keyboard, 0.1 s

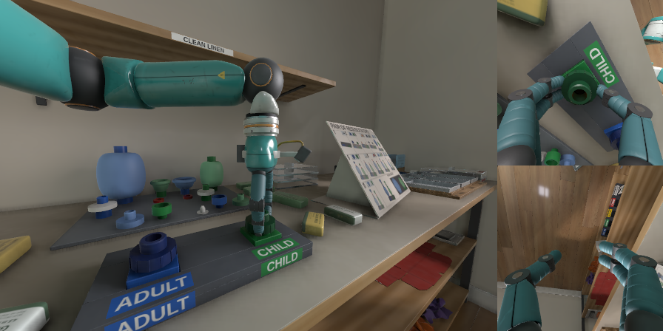R 413 57 147, 0 100 0, -67 0 75, 56, tips 0 -37 146, 12 36 147, -12 36 147. L 22 128 290, 0 100 0, -16 0 -99, 45, tips 0 31 145, 12 -30 147, -12 -31 147. Base. Camera 184, 0 11 99, 100 0 0

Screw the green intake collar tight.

L> e12 x14 thumb 0 7 2 index 0 -6 2 middle 0 -6 1
